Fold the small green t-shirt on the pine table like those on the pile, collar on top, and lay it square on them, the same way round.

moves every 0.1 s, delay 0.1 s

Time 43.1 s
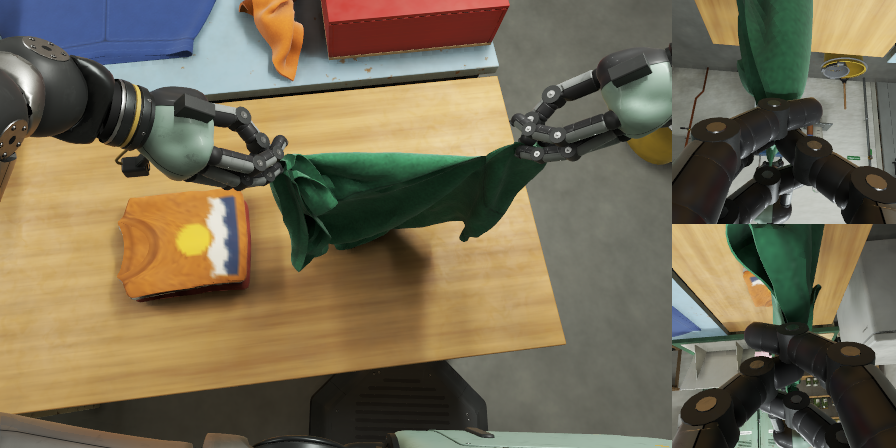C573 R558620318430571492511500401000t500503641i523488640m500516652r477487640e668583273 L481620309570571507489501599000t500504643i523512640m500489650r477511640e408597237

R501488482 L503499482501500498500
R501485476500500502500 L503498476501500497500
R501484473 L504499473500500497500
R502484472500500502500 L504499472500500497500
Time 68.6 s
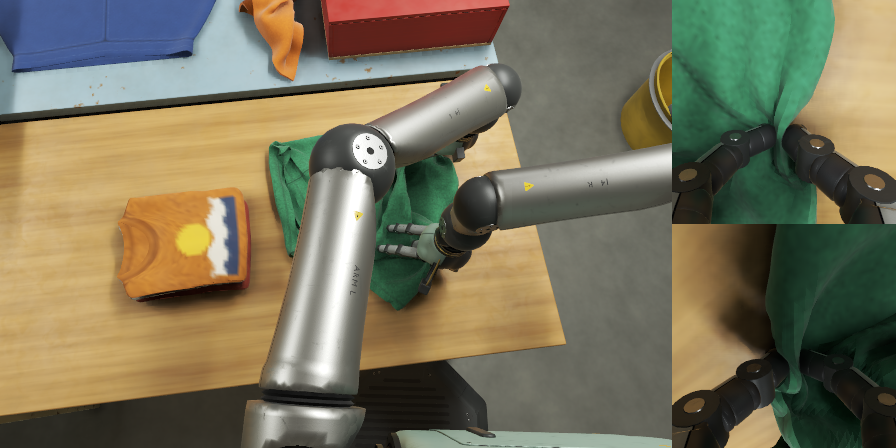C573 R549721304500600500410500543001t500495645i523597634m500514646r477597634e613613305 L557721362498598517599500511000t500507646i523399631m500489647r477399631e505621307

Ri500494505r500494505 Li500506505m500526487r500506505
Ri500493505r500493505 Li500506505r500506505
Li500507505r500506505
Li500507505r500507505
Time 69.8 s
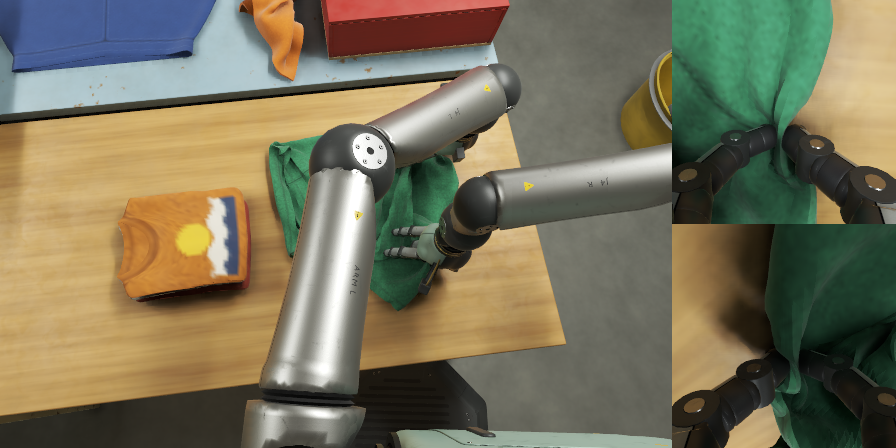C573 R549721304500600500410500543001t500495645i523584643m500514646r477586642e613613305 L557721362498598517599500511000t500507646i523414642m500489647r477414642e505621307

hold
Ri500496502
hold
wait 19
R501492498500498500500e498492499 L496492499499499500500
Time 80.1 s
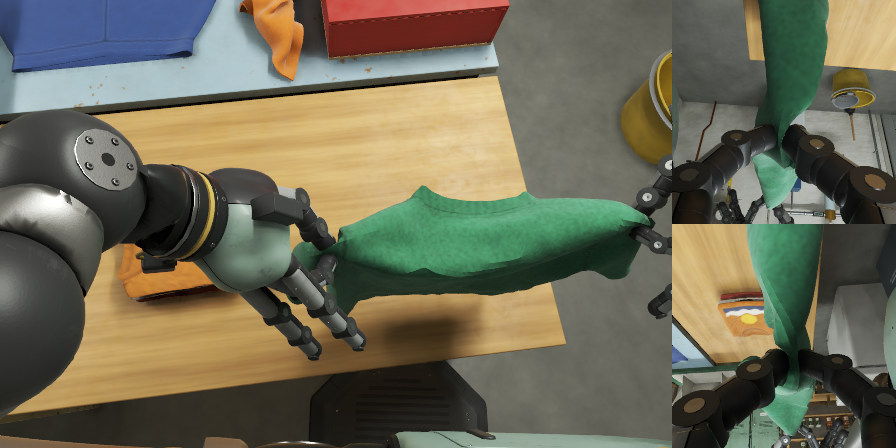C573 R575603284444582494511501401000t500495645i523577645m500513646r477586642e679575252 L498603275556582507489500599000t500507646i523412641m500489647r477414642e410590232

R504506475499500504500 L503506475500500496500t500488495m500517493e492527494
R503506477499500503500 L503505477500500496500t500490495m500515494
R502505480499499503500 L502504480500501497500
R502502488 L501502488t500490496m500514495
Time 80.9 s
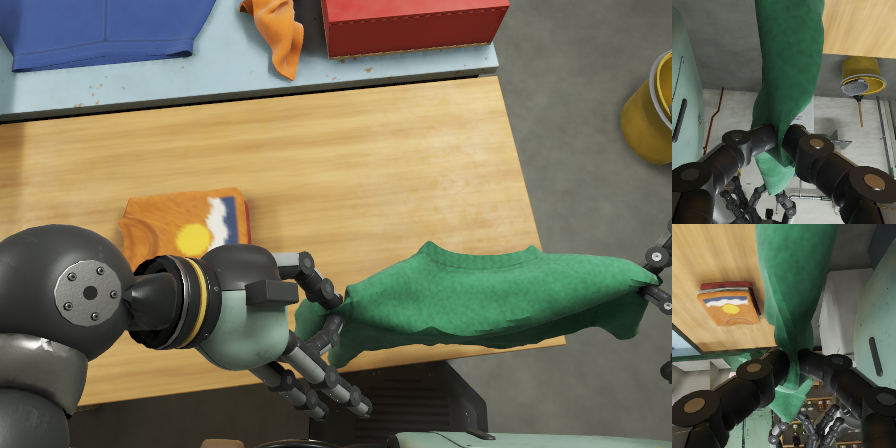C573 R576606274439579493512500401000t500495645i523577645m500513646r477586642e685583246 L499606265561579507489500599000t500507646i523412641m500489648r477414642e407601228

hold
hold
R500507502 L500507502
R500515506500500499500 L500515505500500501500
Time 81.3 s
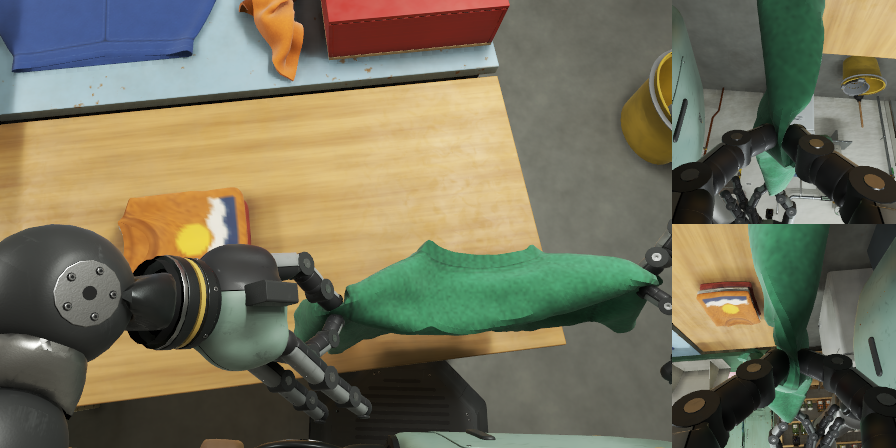C573 R576607274439579493512500401000t500495645i523577645m500513646r477586642e686583246 L499608265561579507489500599000t500507646i523412641m500489648r477414642e406602228

R499519508500500498500 L500519508
R499520508 L499520509500500501500
R499521509501500498500 L499520510500500502500
R499520511e497499506 L499520511500499503500
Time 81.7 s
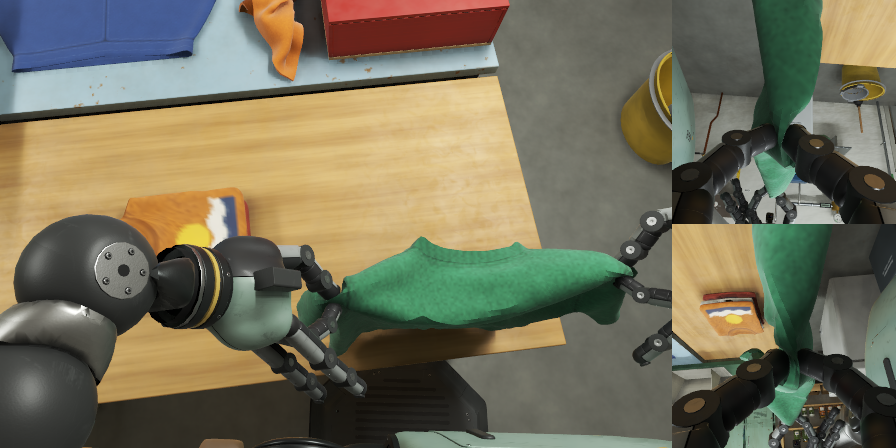C573 R576617278441581493512500401000t500495645i523577645m500513646r477586642e685585250 L498617270559580506489500599000t500507646i523412641m500489648r477414642e406605228

R499520513501500498500 L499521513500499503500t500489495m500515494
R499521514501500497500 L499522514500500503500
R498522516500501497500 L498522516500500503500
R497521518500501497500 L498521518500500503500t500488494m500517492
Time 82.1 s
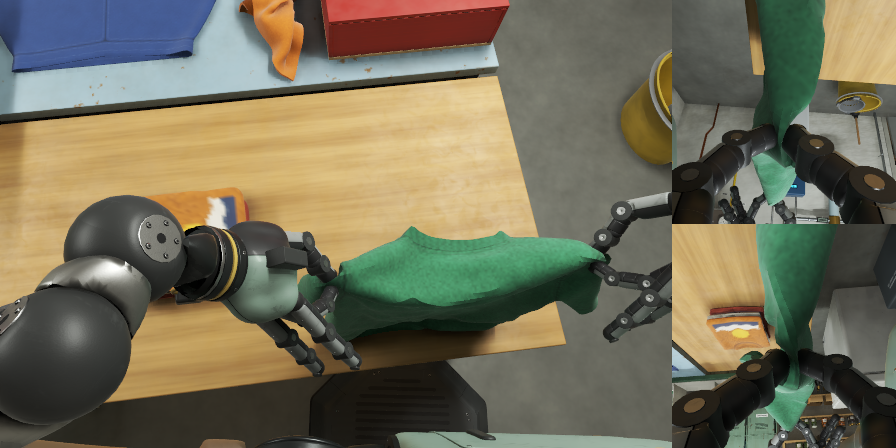C573 R575626285444583493511500401000t500495645i523577645m500513646r477586642e682584255 L497626276556583506489500599000t500507646i523412641m500489648r477414642e406605230

R498522519501500497500 L498521520500500503500t500487493m500519491
R498522520501500497500 L498522521500499503500t500485492m500522489
R498522521501500497500 L498522521500499503500t500484491m500524488
R497522522501500497500 L498523522501500503500t500482491m500525487
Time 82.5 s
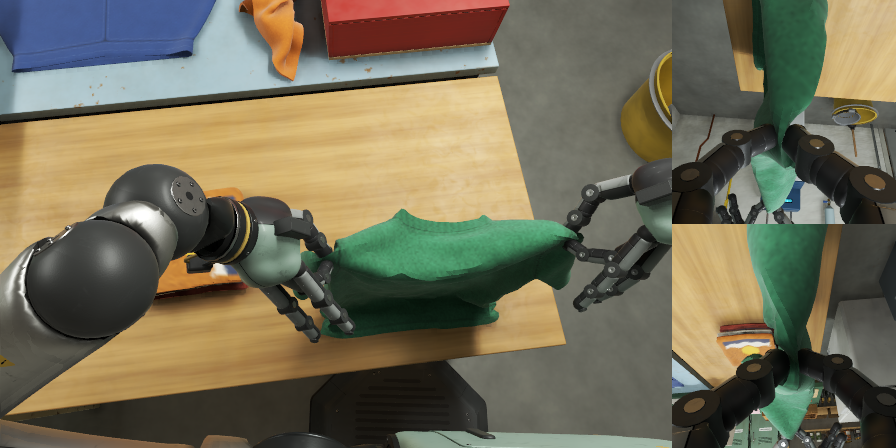C573 R574636295448585494512500401000t500495645i523577645m500513646r477586642e678584262 L496636286552585505489501599000t500507646i523412641m500490647r477414642e407603235

R497523522501500498500e489500516 L498523522501500503500
R497524522501501498500 L498524522501499504500
R498524522502501497500 L498524522501499503500
R498525523503500497500 L497524523501500503500
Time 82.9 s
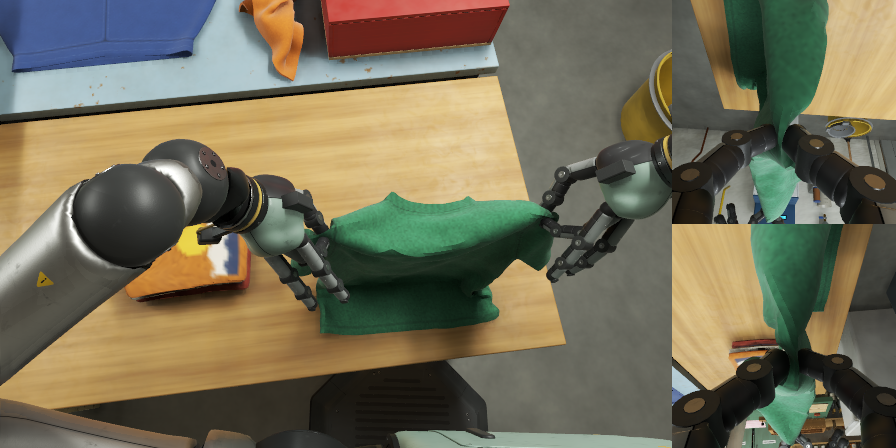C573 R572647305452587495511500401000t500495645i523577645m500513646r477586642e673585270 L495647297548587505489500599000t500507646i523412641m500490647r477414642e409601241

R497525523502500498500 L497524523502500503500
R497524523502501498500 L498524523502499503500
R498524524502501497500 L498524524502499503500
R498525524502500497500 L497525525502499503500
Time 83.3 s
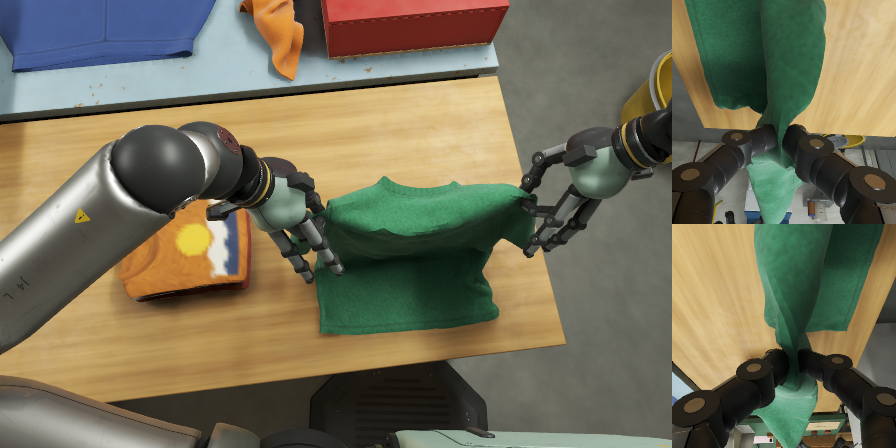C573 R571659316455589497511502401000t500495645i523577645m500513646r477586642e667588278 L494659308545589507489498599000t500507646i523412641m500490647r477414642e411600248

R497525524503500498500 L497524524502500503500
R497524525503500498500e484505515 L498524524502500503500
R498524524502500498500e482504515 L498524524502499503500
R498523524502501497500 L497524524502499503500
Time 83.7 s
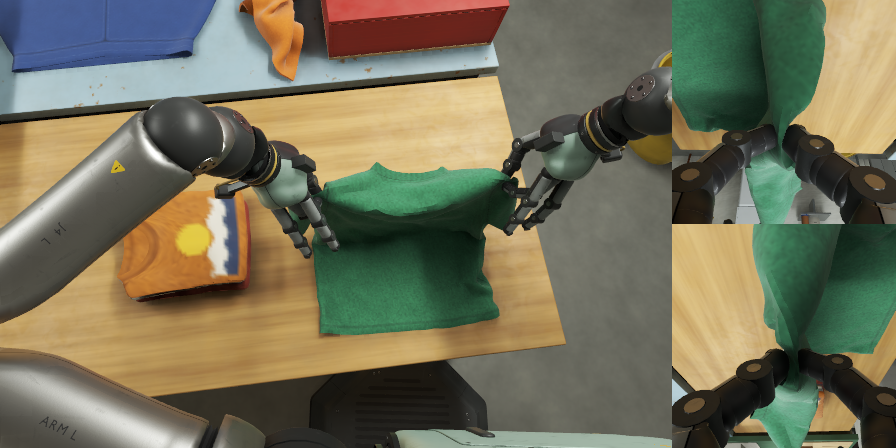C573 R570670328459591499512504401000t500495645i523577645m500513646r477586642e660591284 L493670319541591509489495599000t500507646i523412641m500490647r477414642e414601257

R497524524503501497500 L498524524502500503500
R497525524503500498500 L498524524502500504500
R497524524503500498500 L497524524502499503500
R498523524503501498500 L498523524502499503500
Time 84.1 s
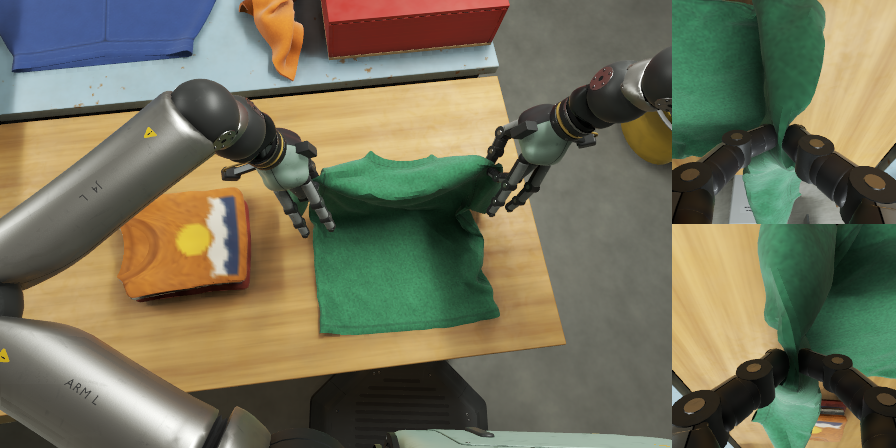C573 R568681339462593502512507401000t500495645i523577645m500513646r477586642e652595291 L491681331537592511489493599000t500507646i523412641m500490647r477414642e419602265

R497523523503501498500 L498522524502500503500
R498523523502500498500 L498522524502500503500
R498522524502500498500 L497522523502499503500
R497520523503501498500 L498520523502499503500t500485492m500522489
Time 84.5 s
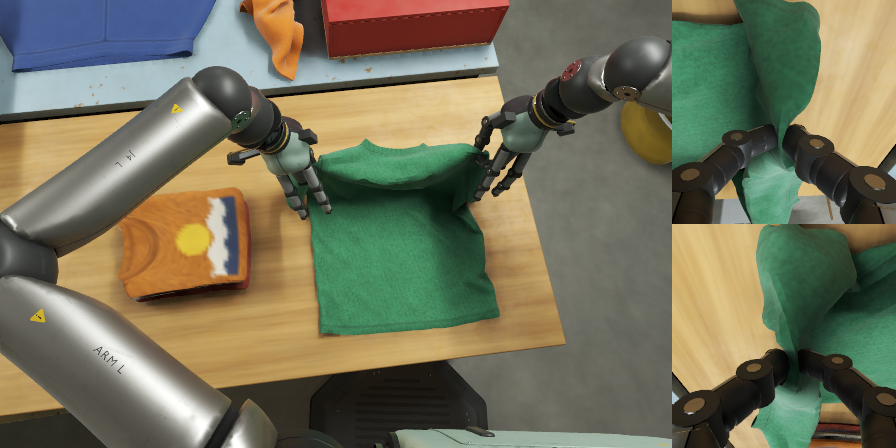C573 R567692351465594505512509401000t500495645i523577645m500513646r477586642e644600296 L490692342533594513489490599000t500507646i523412641m500490647r477414642e424604274

R497519523503501497500 L498519523502500503500t500483491m500524488
R498519522 L498518523502500503500t500484492m500522489
R498518522502500498500 L498518522502499503500t500489495m500516493
R498517522503500498500 L498516522502499502500m500515494
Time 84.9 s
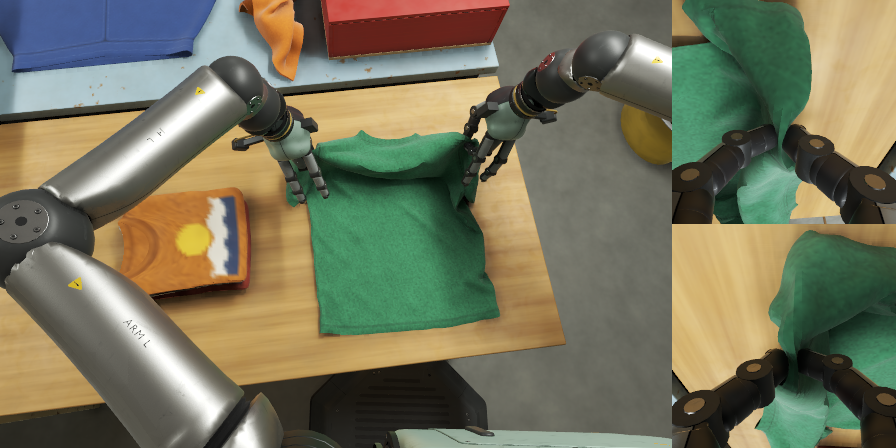C573 R566700360468595507511511401000t500495645i523577645m500513646r477586642e637604300 L489700351529595515489488599000t500507646i523412641m500490647r477414642e429606280

R497515522503501498500 L498515522502500502500t500490496m500514495e517505517
R498515521503501498500 L498514521502500502500e517504516
R499514520 L498513520502499502500m500514494
R498513519502500499500 L499512519502499502500
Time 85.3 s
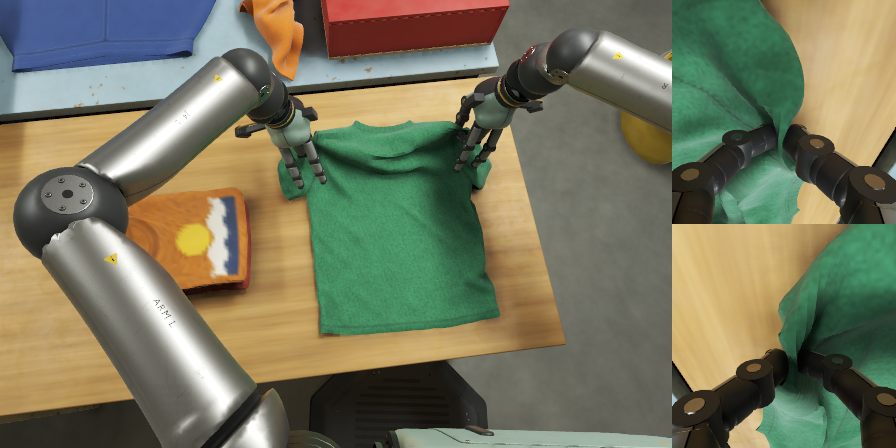C573 R565708371471595511511514402000t500495645i523577645m500513646r477586642e624611303 L488708363526595517489485598000t500507646i523412641m500489648r477414642e437609288

R498511519502500498500 L499511519502500503500
R499512518502501498500 L498510518
R499510517502501499500 L498510517501500502500
R499509514502500499500 L499508515501499502500
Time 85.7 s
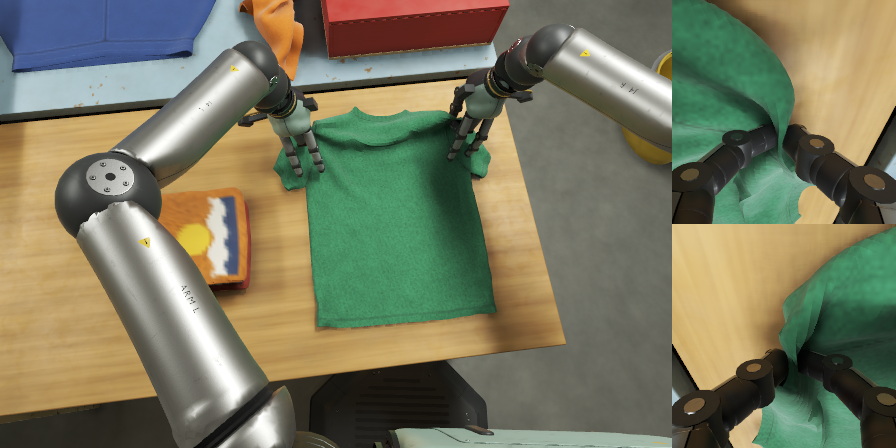C573 R564713380474596513511516402000t500495645i523577645m500513646r477586642e613617305 L487713371523595518489484598000t500507646i523412641m500489648r477414642e444612293

R499504508 L501504508
hold
L501498499
hold
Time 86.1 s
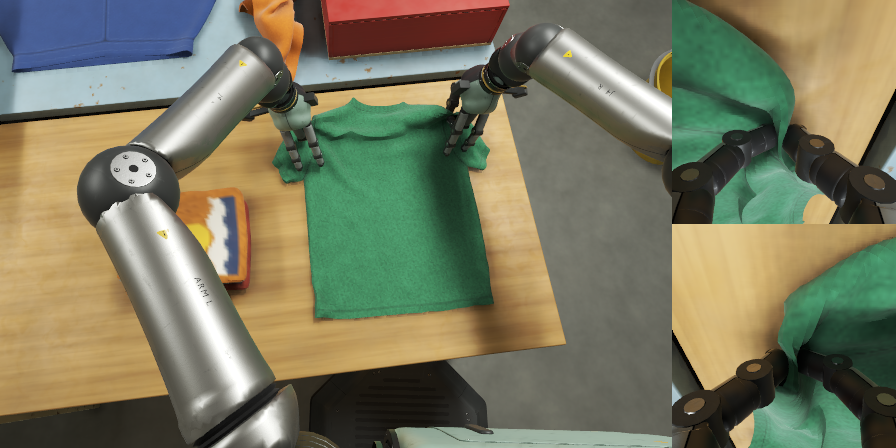C573 R563714383474596514512517402000t500495645i523577645m500513646r477586642e609619305 L487715374522596519489483598000t500507646i523412641m500489648r477414642e446613295

hold
hold
R502499499
R502499499 L501499500
hold
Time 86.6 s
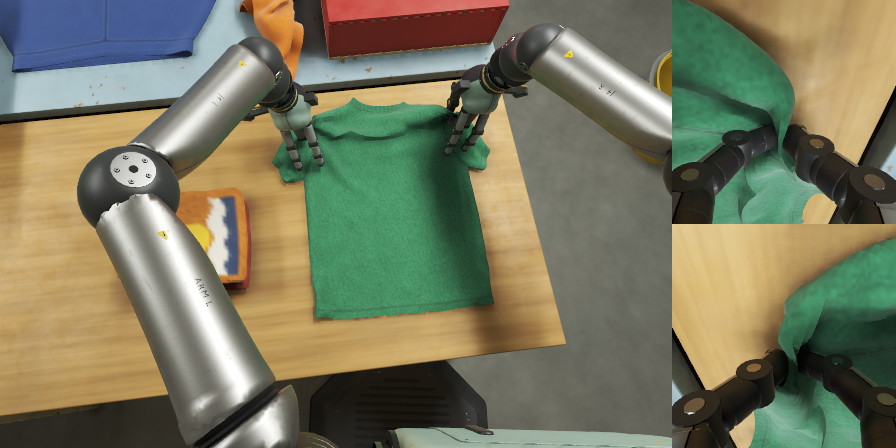C573 R564714383474596514511517402000t500495645i523577645m500513646r477586642e609619305 L487714374522596519489483598000t500507646i523412641m500489648r477414642e447614295

hold
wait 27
R502503500498500499500 L500501501498500501500
R502505502496501497500 L499504503496500502500
R502508503495501497500e458523493 L499505504496500502500
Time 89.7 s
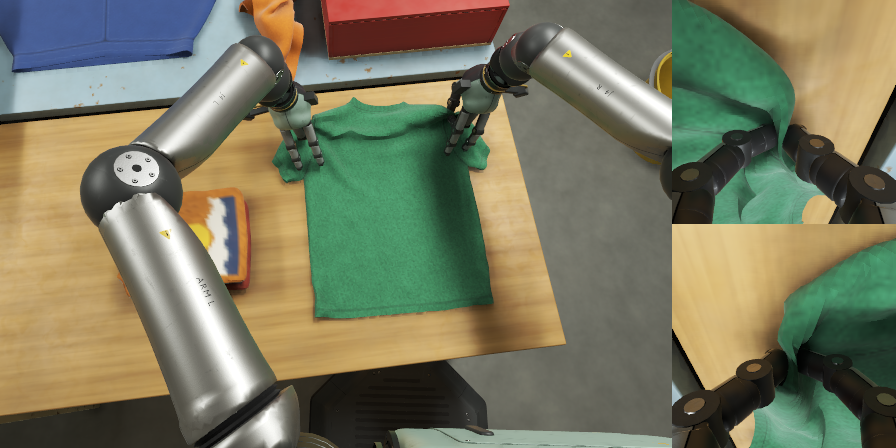C573 R564715383475596512511515402000t500495645i523577645m500513646r477586642e603622304 L487715375521596517489485598000t500507646i523412641m500489648r477414642e450614297

R501504503497500498500e462526491 L499504503496500501500
R499499501499500498500e474519493 L500502501497500501500
R500498498500500499500e489509497
R502498496e497504499
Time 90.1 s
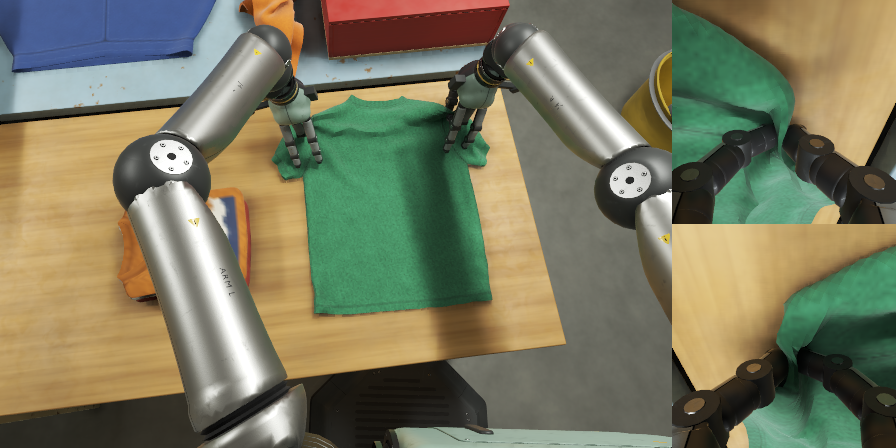C573 R563717385479597508511510401000t500495645i523578645m500513646r477586642e592628302 L486717376520597512489490599000t500507646i523412641m500489648r477414642e455615299

hold
hold
hold
hold
R502498496
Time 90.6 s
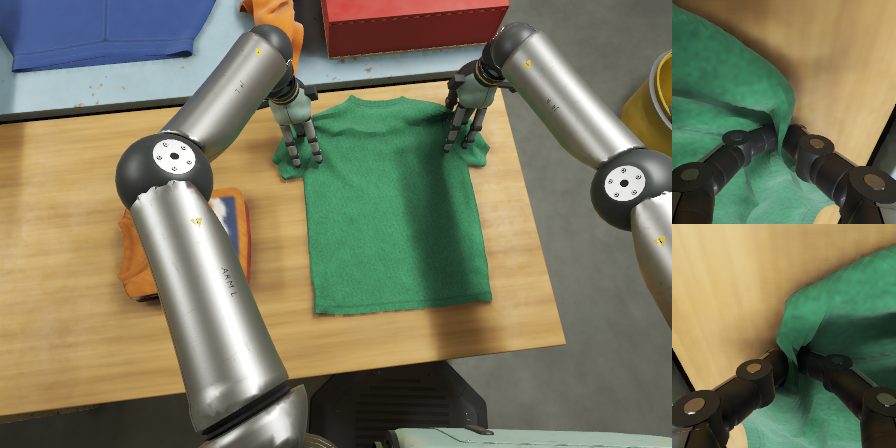C573 R564717385479597508511510401000t500495645i523578645m500513646r477586642e592628302 L486717376520597512489490599000t500507646i523412641m500489648r477414642e455615299

R502498495
R502498495
hold
hold
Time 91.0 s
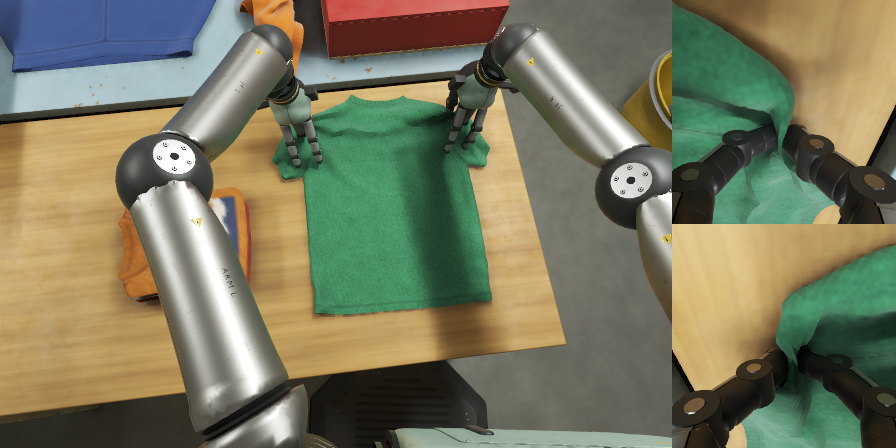C573 R564717385479597508511510401000t500495645i523578645m500513646r477586642e593627302 L486717376520597512489490599000t500507646i523412641m500489648r477414642e455615299

Rt500515492m500477489r500501499 Lt500490495m500513494r500499499
Rt500506495i500506497m500485493r500505497 Lt500498497i500496497m500506496r500495497
Rt500489499i500517491m500502498r500509494 Lt500512499m500493499r500491494
Rt500478500i500517490m500514500r500509493 Lt500522499i500490492m500484499r500491493
Rt500476500i500518488m500517501r500512490 Lt500522499i500489492m500482500r500488490
Lt500515499i500491493m500488500
